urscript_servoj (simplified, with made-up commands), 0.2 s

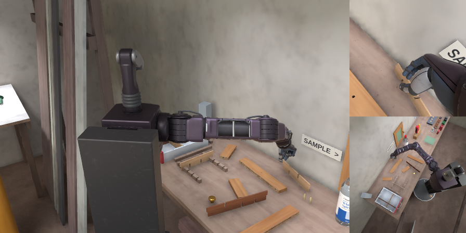R joints 73 81 -104 69 78 -27 42, 446 -586 960, 4 9 -100, 78 -62 -2, 16, tips 12 25 104, 19 54 106, 6 53 105, -8 34 55, -18 32 50. Torso joints 782. Base. Camera -938 -357 1796, 89 19 -41, 18 -98 -5
servoj([1.2686, 1.4159, -1.8064, 1.1959, 1.3667, -0.4758, 0.7244])
rq_move(203)
set_thumb([0.012, 0.025, 0.104])
set_index([0.019, 0.054, 0.106])
set_middle([0.006, 0.053, 0.105])
set_ring([-0.008, 0.034, 0.055])
set_little([-0.018, 0.032, 0.050])
set_torso([0.782])
set_base([0.000, 0.000, 0.0000])

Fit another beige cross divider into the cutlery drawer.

servoj([1.2624, 1.3715, -1.7999, 1.1390, 1.2578, -0.5237, 0.9539])
set_middle([0.005, 0.054, 0.106])
set_ring([-0.008, 0.033, 0.055])
